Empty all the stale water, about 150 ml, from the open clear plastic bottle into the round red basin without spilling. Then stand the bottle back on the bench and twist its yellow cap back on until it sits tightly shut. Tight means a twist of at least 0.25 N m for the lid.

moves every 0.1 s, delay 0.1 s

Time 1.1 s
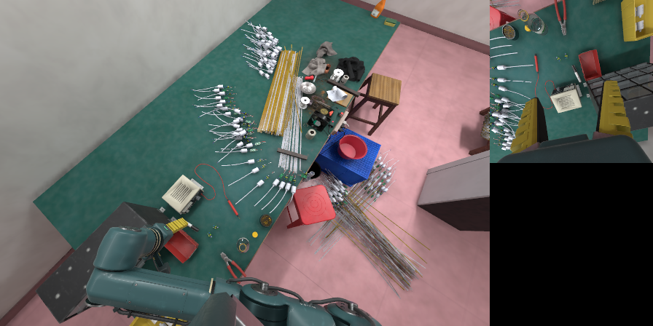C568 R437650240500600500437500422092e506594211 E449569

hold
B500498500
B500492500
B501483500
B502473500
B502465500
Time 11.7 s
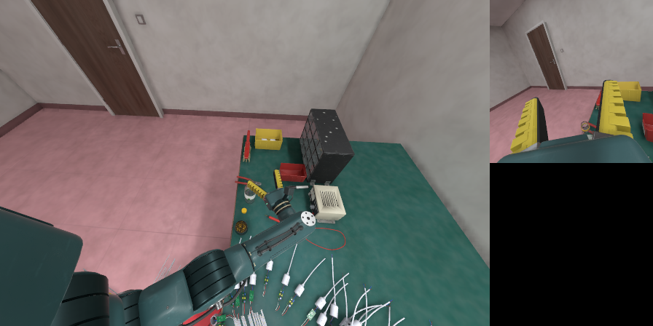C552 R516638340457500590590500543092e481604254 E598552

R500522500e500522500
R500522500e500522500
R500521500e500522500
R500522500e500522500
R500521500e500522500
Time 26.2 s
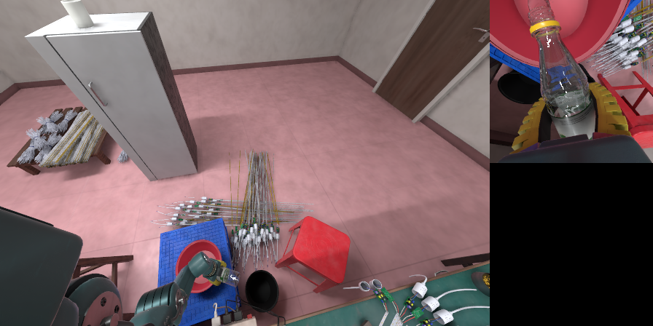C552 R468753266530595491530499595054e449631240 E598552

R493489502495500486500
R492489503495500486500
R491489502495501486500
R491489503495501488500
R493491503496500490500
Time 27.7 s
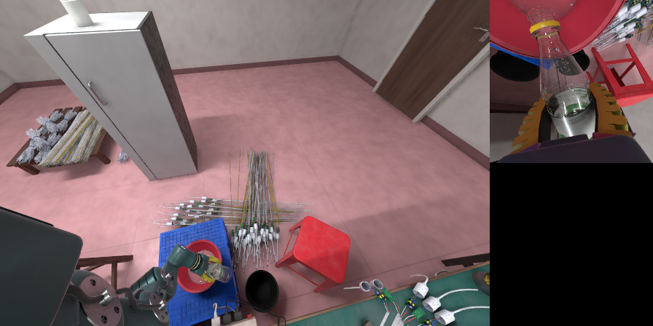C552 R463745268558579481531500595054e439632248 E598552

hold
R504494512502500503500e513499491
R508487525505501506500
R513480537508502508500
R514476544509502509500
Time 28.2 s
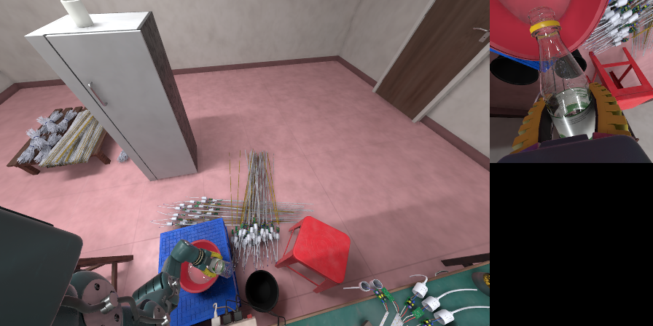C552 R465742275553583484533498594054e444632245 E598552

R516474548510503510500
R518473549511503510500
R518472548511503510500
R518472547511503511500
R519471548511503511500
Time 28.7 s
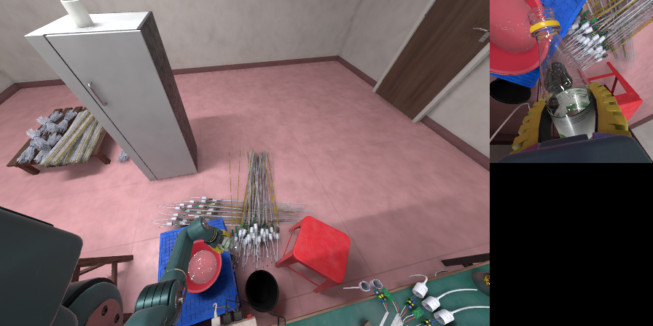C552 R473728300534594497539488591054e449628242 E598552

R520470546511503512500
R521469544511503512500
R523468542512503512500
R525467540512504513500
R526466537512504514500
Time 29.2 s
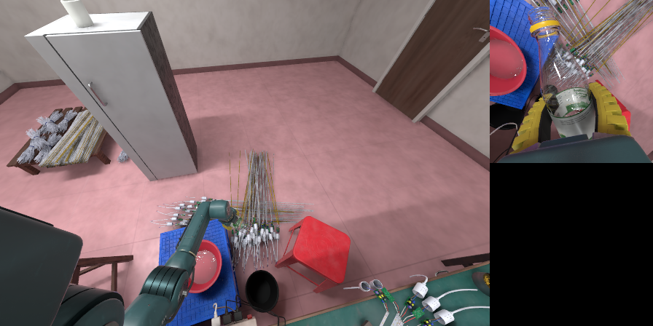C552 R485712323513598516548479585054e451625250 E598552

R527466533512504514500
R528465528513504515500
R526465524513503515500
R523465522513503514500
R519465521513504514500
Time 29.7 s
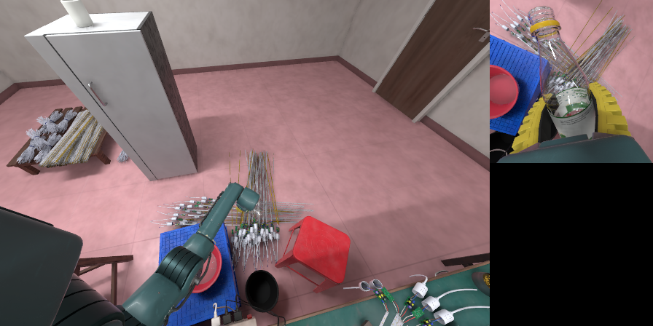C552 R499693339489592539560475576054e460620259 E598552

R517465519513504515500
R514464518513504515500
R510465516512503515500
R506465514512503515500
R504465513513504515500
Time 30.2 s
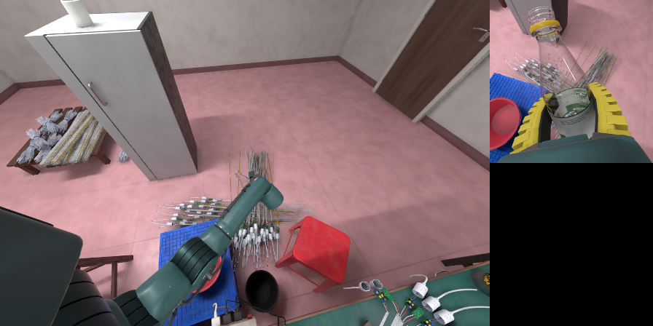C552 R506674349470575559571476566054e469615263 E598552

R502465513513504515500
R501465512513503515500
R500464513513503515500
R499464513513504515500
R498465513513504515500
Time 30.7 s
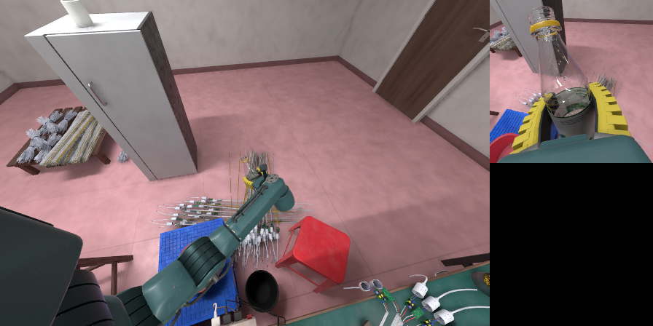C552 R507655356458549576581483556054e474613263 E598552

R497465512513504514500
R497464512514504514500
R496465512513503515500
R496466512513503514500
R497468511512503513500
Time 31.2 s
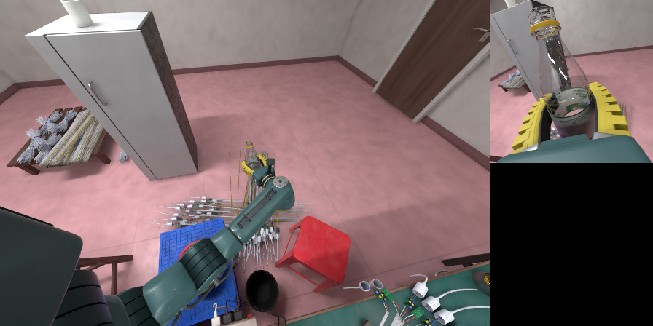C552 R505636362454517587588494547054e475613262 E598552

R497476507509503510500
R498485505506502507500
R499493503
R500498501
hold
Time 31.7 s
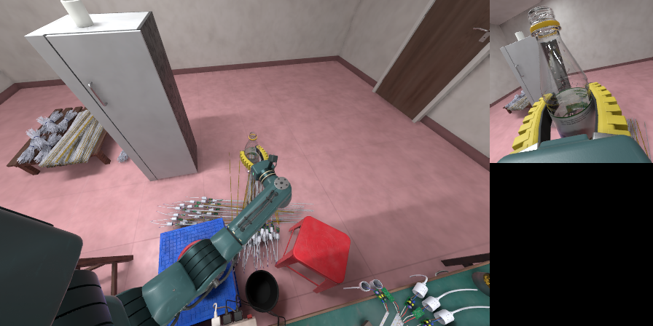C552 R504627365456501590590500544054e475613261 E598552

R500500500500500500500
R500500500
B501500499
B504501496
B508503490
